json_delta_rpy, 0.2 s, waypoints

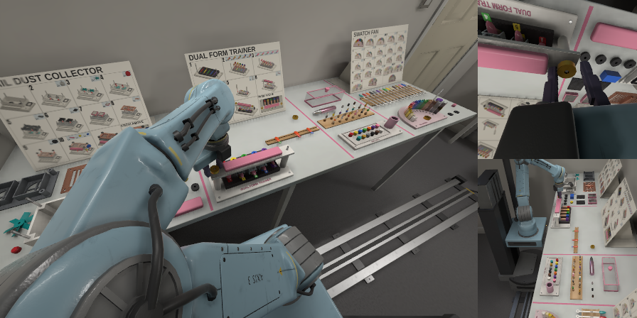R 330 87 115, 0 1 -100, -38 92 0, 32. Base. Camera 12 155 501, 61 -26 -75, -38 -92 0

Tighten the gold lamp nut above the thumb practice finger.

{"arm": {"position": {"x": 3.6, "y": 0.1, "z": 10.0}, "rotation": {"roll": 0.0, "pitch": 0.0, "yaw": 13.9}, "grip": 0.50}}
